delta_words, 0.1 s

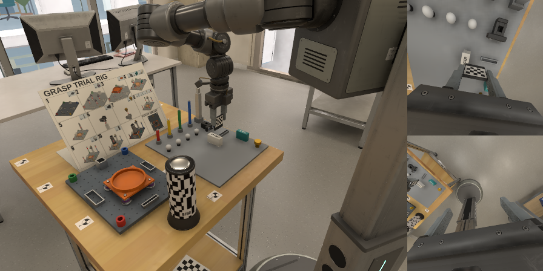R 501 112 987, 0 100 0, 94 0 34, 110. L 53 500 924, 0 100 1, 66 0 75, 49. Base. Camera 601, -1 53 85, 100 1 0

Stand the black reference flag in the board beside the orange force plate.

R left 1 up 1 near 1 tipaway 0 L left 29 up 3 near 49 tipaway 0 close 10 B500500500
